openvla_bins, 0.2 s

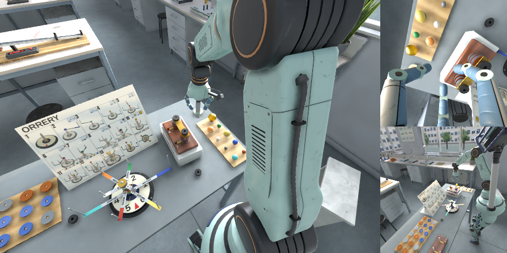R 34 -72 704, 0 63 77, -90 34 -28, 49, tips 0 -36 146, 27 16 145, -27 16 145. Base. Camera 1540, 0 -63 -78

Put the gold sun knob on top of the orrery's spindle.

153 116 155 128 119 116 101 128 128 129 131 130 129 125 130 129 128 128 128
